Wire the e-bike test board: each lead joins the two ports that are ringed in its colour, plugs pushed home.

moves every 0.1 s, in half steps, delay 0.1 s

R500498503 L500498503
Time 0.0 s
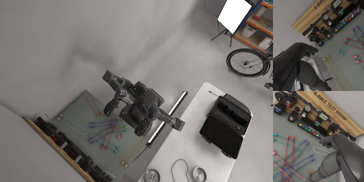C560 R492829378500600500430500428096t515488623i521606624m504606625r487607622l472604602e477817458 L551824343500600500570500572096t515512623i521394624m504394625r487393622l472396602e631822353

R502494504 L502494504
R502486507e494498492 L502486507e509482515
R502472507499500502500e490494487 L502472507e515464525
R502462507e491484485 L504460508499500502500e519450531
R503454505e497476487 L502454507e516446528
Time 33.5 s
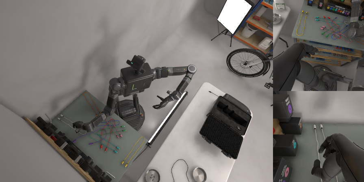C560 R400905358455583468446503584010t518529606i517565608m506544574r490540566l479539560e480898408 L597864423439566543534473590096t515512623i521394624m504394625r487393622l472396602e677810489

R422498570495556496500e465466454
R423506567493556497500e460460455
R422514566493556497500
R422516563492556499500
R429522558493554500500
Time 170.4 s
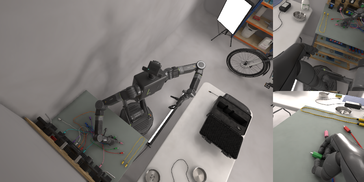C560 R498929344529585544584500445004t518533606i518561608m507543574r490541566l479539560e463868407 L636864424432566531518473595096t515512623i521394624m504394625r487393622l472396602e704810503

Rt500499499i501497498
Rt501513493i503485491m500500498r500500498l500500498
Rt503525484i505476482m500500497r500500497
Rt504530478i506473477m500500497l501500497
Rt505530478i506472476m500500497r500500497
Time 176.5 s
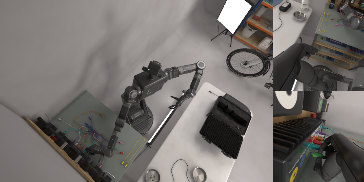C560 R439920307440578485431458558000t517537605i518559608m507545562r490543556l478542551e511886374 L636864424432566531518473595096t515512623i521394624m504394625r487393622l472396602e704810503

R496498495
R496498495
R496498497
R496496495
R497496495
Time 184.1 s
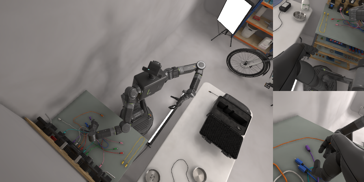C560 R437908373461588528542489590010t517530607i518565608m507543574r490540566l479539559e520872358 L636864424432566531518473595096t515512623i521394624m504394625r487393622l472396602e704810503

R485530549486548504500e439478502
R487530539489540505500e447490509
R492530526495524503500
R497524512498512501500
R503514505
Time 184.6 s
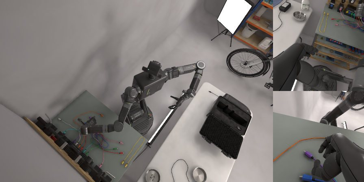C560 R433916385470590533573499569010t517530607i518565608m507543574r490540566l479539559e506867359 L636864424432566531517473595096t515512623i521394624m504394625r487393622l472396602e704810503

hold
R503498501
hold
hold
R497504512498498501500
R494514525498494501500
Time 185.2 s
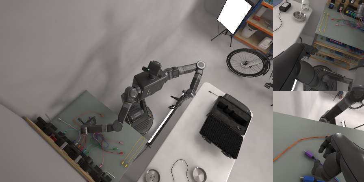C560 R433918386471590533574499567010t517530607i518565608m507543574r490540566l479539559e505867359 L636864424432566531518473595096t515512623i521394624m504394625r487393622l472396602e704810503

R492526535498490501500
R492532535500486500500
R495534527500488500500
R499532516500492500500
R501526506
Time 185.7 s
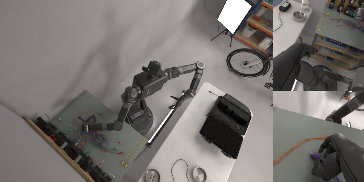C560 R431925393468590530568500573010t517530607i518565608m507543574r490540566l479539559e506872362 L636864424432566531518473595096t515512623i521394624m504394625r487393622l472396602e704810503

R501516502
R502508499
hold
hold
Rt500502500i500497500
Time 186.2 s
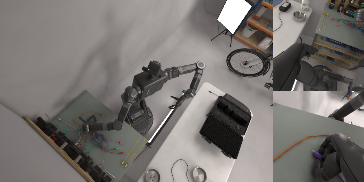C560 R430929394467590529567500574009t517530607i518565608m507543574r490540566l479539559e506874364 L636864424432566531518473595096t515512623i521394624m504394625r487393622l472396602e704810503

Rt500504500i500495500
hold
Rt500503500i501495500
Rt500499500i500499500
Rt501510494i502489493m500500498r500500498l500500499
Rt503522486i505479485m500500497r500500497l501500497
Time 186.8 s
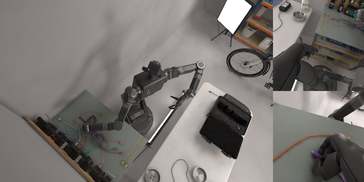C560 R431929394467590529567500574004t518532607i518560608m507543574r490540566l479539559e506874364 L636864424432566531518473595096t515512623i521394624m504394625r487393622l472396602e704810503

Rt503524484i505478483m500500497
Rt502519490i504481488m500500497r500500497l501501497
Rt502515494i503485492m500500497r500500497l501501498
Rt502512495i503487493m500500497r500500497l500500498
Ri503486492m500500497r500500497l500500498
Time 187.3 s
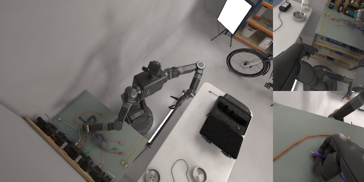C560 R431930394467590529567500574000t517536605i519558607m507543570r490540562l479540555e506874364 L636864424432566531518473595096t515512623i521394624m504394625r487393622l472396602e704810503

hold
Rm500500497r500501497l500501498
hold
R500494500m500500497r500501498l500501498
R500482500
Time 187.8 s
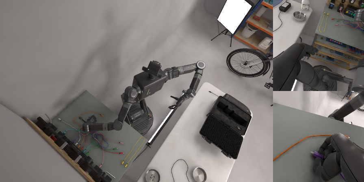C560 R431929394467590529567500574000t518535605i518558607m507544565r490541558l479541552e506874364 L636864424432566531518473595096t515512623i521394624m504394625r487393622l472396602e704810503

R500468500m500501498r499501498l500501499
R496450497
R484434494500498500500
R459426488500492500500r500502499e471468489
R436432481500484500500e454464497
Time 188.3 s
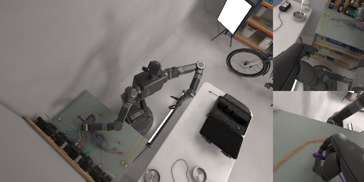C560 R428918393467590529566500575001t518535605i518558607m507544563r490542556l478542551e506871362 L636864424432566531518473595096t515512623i521394624m504394625r487393622l472396602e704810503

R416446480500474500500
R405462480500468500500
R398476484498464501500t502514492i503485490
R397486488498462501500t503517490i504482488
R403498495499462503500t503520487i505479485
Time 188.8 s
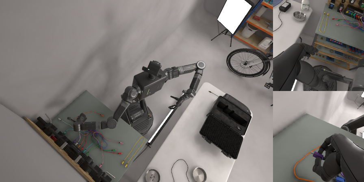C560 R405908387462590519545500589001t518536605i519558607m507545563r490543556l478542551e491864364 L636864424432566531517473595096t515512623i521394624m504394625r487393622l472396602e704810503

R409510503499460503500t504523485i505477482
R423526510498460501500t504525483i506475480
R432538514500460500500t505527480i507473477
R452554516501468502500
R468564517499476503500t505527481m500501500
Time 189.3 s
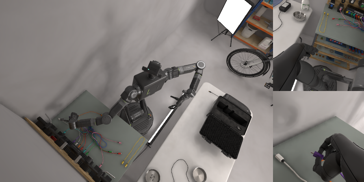C560 R383914388457590506513500599000t518537605i518558607m507545563r490543556l478542551e479863374 L636864424432566531517473595096t515512623i521394624m504394625r487393622l472396602e704810503

R485564511498486501500
R496552506
R503538501t504525483i507474479
R504526500t504521486i506476482m500500498r500501499l500501499e490510522
R503510501t503517490i505479486r500501498l500501498
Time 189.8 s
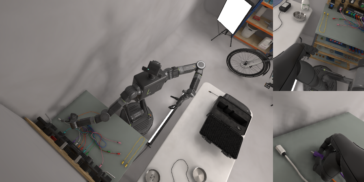C560 R380928390456590501505501600000t518537605i518558607m507545563r490543556l478542551e475867382 L636864424432566531517473595096t515512623i521394624m504394625r487393622l472396602e704810503

Rt502514493i504483489m500501497
Rt501511495i503486492m500500499
Ri503486491m500500501r500500501l500500501
hold
hold
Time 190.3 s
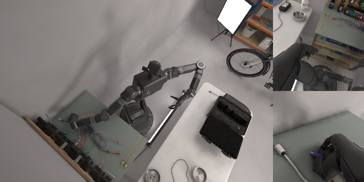C560 R380929391457590502505501600002t518535605i518558607m507546561r490544555l478543550e474868384 L636864424432566531518473595096t515512623i521394624m504394625r487393622l472396602e704810503

hold
R504496498
hold
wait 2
Rt501507497i501493496
Rt501500500i500499500
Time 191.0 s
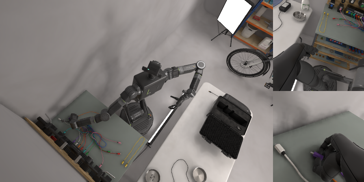C560 R380929390457590501505501600002t518535605i519558607m507546562r490544555l477543550e474868384 L636864424432566531518473595096t515512623i521394624m504394625r487393622l472396602e704810503

Rt500499500i500501500
Rt500498500i500501500
Rt499498500i500501499
Rt500497499i500503499m500500501
Rt499493500i499508499m500499505r500498503l501498502
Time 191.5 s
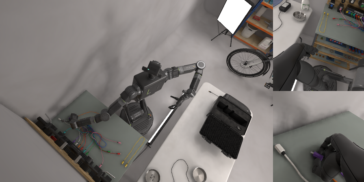C560 R380929390457590501505501600005t518532606i518560608m507546562r490544555l477543550e474868384 L636864424432566531518473595096t515512623i521394624m504394625r487393622l472396602e704810503

Ri499507500m500499506r500496505l501497505
Rt500497501i499504501m500500506r500498505l501497506
Rm499500506r500497504l500500504
R502492499m499499505r500500506l500500502
R502484499m500499504l500500502
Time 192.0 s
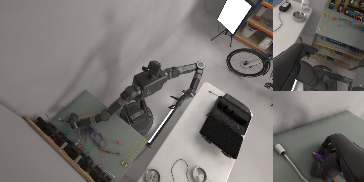C560 R380929390456590501505501600015t517526606i517567608m507545569r490540561l478540556e474868384 L636864424432566531518473595096t515512623i521394624m504394625r487393622l472396602e704810503

R507472497m500499503e514510491
R516464492l500500502
R529458486l501500501
R542452481l501500501
R540460481
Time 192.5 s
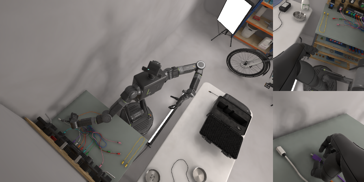C560 R382923389456590501505501600014t518527606i517567608m506543574r490541566l478540559e479870380 L636864425432566531518473595096t515512623i521394624m504394625r487393622l472396602e704810503

R524478489l500499501
hold
hold
hold
R502496499
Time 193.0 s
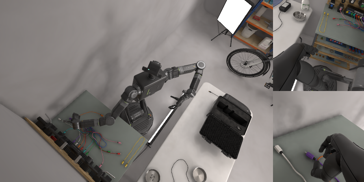C560 R387918387457590501505501600014t518527606i517567608m506543574r490541566l479539560e485872375 L636864424432566531518473595096t515512623i521394624m504394625r487393622l472396602e704810503

R505490497501490502500t500502499i501498499
R512478492501474502500t500508497i501492496m500500498r500500498l500501498
R525472486501458502500t500502499i500498499m500501500r500499500l501500500
R535468475499448503500t501508498i501493498m500500498r500500499l501500499
R545472468499444503500t500498502i500502502m500500501r500500501l500500501
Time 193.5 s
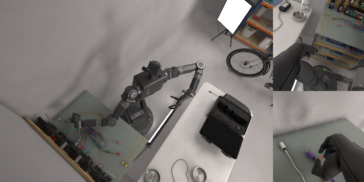C560 R389915385456590495488500599006t518532605i518563606m506543573r490540565l479539559e492875373 L636864424432566531518473595096t515512623i521394624m504394625r487393622l472396602e704810503

R550474461499440503500t500501500i500497500r500501500l500500499
R557480456501438502500t499496502i499503502m500500502r500500501l500500501
R562482453501436502500
R567484449499434503500
R568486446499434503500t500499500i500501500e561536527
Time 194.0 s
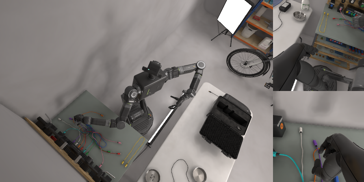C560 R402910374464589472440500580008t517531606i518563608m506543574r490540566l479539559e513883370 L636864424432566531518473595096t515512623i521394624m504394625r487393622l472396602e704810503

R570490443498434501500e552538535
R572492442498434501500e541538540
R572494442498434501500
R574496441498432501500
R575496438497432499500
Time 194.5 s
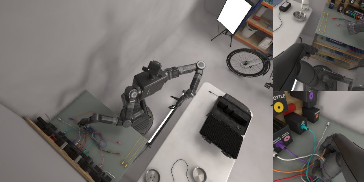C560 R421907359483588456406500534009t517530606i518564608m506543574r490540566l479539560e526892378 L636864424432566531518473595096t515512623i521394624m504394625r487393622l472396602e704810503

R574498437497432499500
R574500437497432499500
R576504436497432499500
R574504437497434499500
R574506437498434496500
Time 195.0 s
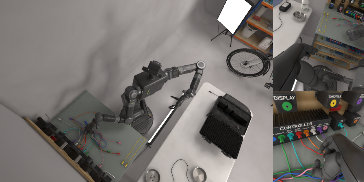C560 R441907343511587452403499476009t517530606i518564608m506543574r490540566l479539560e528898388 L636864424432566531518473595096t515512623i521394624m504394625r487393622l472396602e704810503

R574508437498434496500
R573510435498432496500
R572514436498432496500
R571516438498434496500
R566518443499436498500
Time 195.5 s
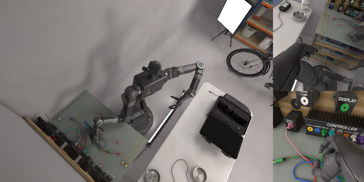C560 R462909328537586466433500426009t517530606i518564608m506543574r490540566l479539560e523899391 L636864424432566531518473595096t515512623i521394624m504394625r487393622l472396602e704810503

R561520447501438497500
R553522453501444497500e468482479
R545526459501450497500
R534526469499462498500
R523526483499476498500
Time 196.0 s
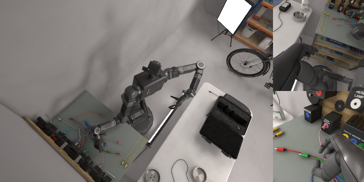C560 R477914316551585489479500402009t517530606i518564608m506543574r490540566l479539560e515896388 L636864424432566531517473595096t515512623i521394624m504394625r487393622l472396602e704810503

R512520492
hold
hold
hold
R502498499500500500500
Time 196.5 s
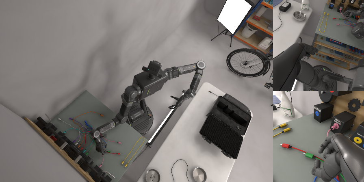C560 R480919314552585495490500401009t517530606i518564608m506543574r490540566l479539560e513895387 L636864424432566531518473595096t515512623i521394624m504394625r487393622l472396602e704810503

R504500498
R512504492498500501500
R523512487496502500500
R533522485492504502500
R534528484489504501500
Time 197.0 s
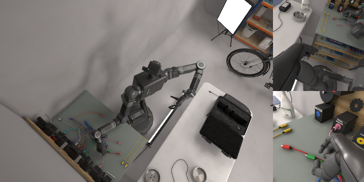C560 R483920312552585493489498401009t517530606i518564608m506543574r490540566l479539560e515896387 L636864424432566531518473595096t515512623i521394624m504394625r487393622l472396602e704810503

R527532487489504501500
R516532492
R505526497496502502500
R502518499498500501500
R500508500
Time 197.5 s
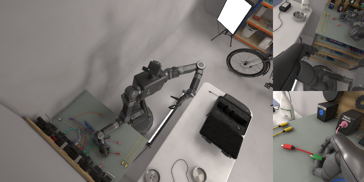C560 R488928309551585486487492401009t517530606i518564608m506543574r490540566l479539560e521898390 L636864424432566531518473595096t515512623i521394624m504394625r487393622l472396602e704810503

hold
hold
hold
hold
R500500500
hold
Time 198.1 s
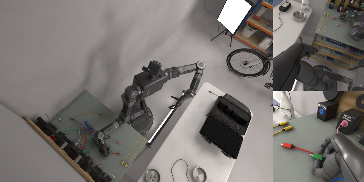C560 R488929309551585486487491401009t517530606i518564608m506543574r490540566l479539560e521898390 L636864424432566531518473595096t515512623i521394624m504394625r487393622l472396602e704810503

hold
hold
Rt500505500i500495500
hold
Ri500495500
Ri500495500
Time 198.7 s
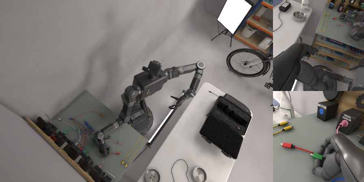C560 R488929309551585486487491401004t517533606i518561608m506543574r490540566l479539560e521898390 L636864424432566531518473595096t515512623i521394624m504394625r487393622l472396602e704810503

Rt501503498i501494497m500500499l500500499
Rt502517490i504482489m500500497r500500497l500500498
Rt504528480i506474479l501500497
Rt505530477i507472476m500500497r500500497
Rm500500497r500500497l501501497
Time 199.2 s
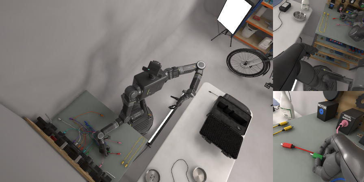C560 R488929309551585486487491401001t518534606i518558608m506543572r490540564l479539558e521898390 L636864424432566531518473595096t515512623i521394624m504394625r487393622l472396602e704810503

Rt504527480i506474479m500500497
Rt503524484i505476483m500500497r500500497l500500498
Rt503520487i505478486m500500497r500500497l500500498
Rt502516490i504482489m500500497l500500498
R501498502i504482489m500500497r499501497l500501498
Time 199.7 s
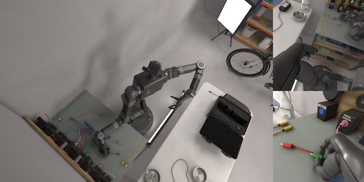C560 R488929309551585486487491401001t518535607i518559609m506543567r491540560l479540554e521898390 L636864424432566531518473595096t515512623i521394624m504394625r487393622l472396602e704810503

R503488501
R507476501m500501497l500501498
R526468503500498500500
R548470508500496500500r500501499l500501499e537506503
R574478512500494500500e553510510
